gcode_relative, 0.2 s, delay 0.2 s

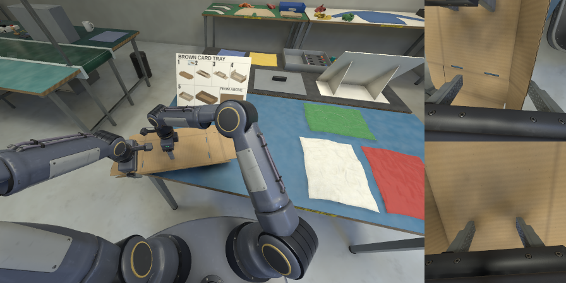R 495 132 15, 0 0 -100, 100 4 0, 70. L 412 256 68, 31 1 -95, -95 -3 -31, 110. Base. Camera 46 -9 625, 62 -8 -78, -13 -99 0

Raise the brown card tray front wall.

T1 G91 G1 X0.0 Y0.0 Z0.0 A0.0 B0.0 C0.0 S71.0
T2 G91 G1 X2.9 Y0.0 Z1.2 A0.0 B0.5 C0.0 S109.6
